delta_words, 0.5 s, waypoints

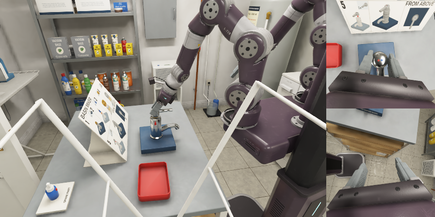R 395 384 948, -56 83 -5, -45 -25 86, 76. L -54 456 768, -53 84 6, 11 0 99, 41. Base. Camera 643, -1 50 86, 100 3 0

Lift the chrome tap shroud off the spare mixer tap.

R left 38 down 4 near 16 tipnear 1 cw 1 close 1 L left 2 up 26 near 6 tipaway 0 close 9 B500500500
